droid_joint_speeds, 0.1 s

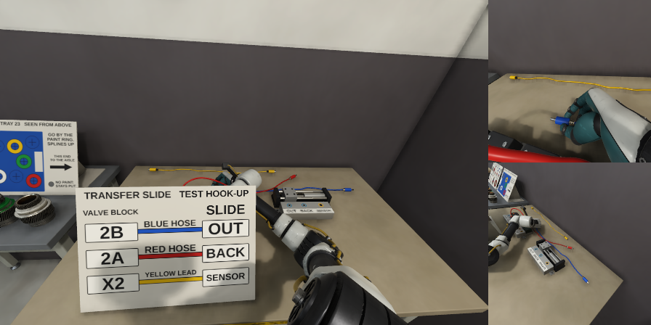R joints 13 46 90 42 -44 64, 578 -480 12, 52 49 -70, 69 -73 0, 2, tips 17 35 124, 18 59 125, 6 44 71, -9 40 63, -21 39 57. Torso joints 300. Base. Head -50 30. Camera 85 -74 560, 53 -66 -54, -76 -65 5

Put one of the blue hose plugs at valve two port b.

[-0.01, 0.11, 0.13, 0.02, -0.09, 0.13, 1.00, 0.000, 0.000, 0.000, 0.000, 0.000, 0.000, 0.000, 0.000, -0.010, 0.000, 0.000, 0.000, 0.007, 0.010, -0.015, 0.000, 0.000, 0.000, 0.00, 0.00, 0.00]
